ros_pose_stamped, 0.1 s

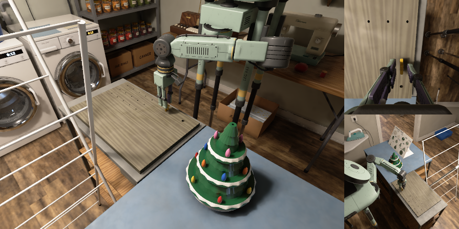R 540 -35 75, 0 0 -100, -100 5 0, 28. Base. Camera 1077 446 591, -59 -49 -63, -64 77 1
pose: {position: {x: 0.5401, y: -0.0350, z: 0.0747}, orientation: {x: 0.688, y: -0.725, z: -0.001, w: 0.002}}
gripper: {position: 0.0279}
base: {forward: 0.0000, left: 0.0000, turn_left: 0.000}

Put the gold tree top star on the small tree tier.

pose: {position: {x: 0.5397, y: -0.0357, z: 0.0553}, orientation: {x: 0.688, y: -0.725, z: -0.001, w: 0.002}}
gripper: {position: 0.0000}
base: {forward: 0.0000, left: -0.0001, turn_left: 0.000}
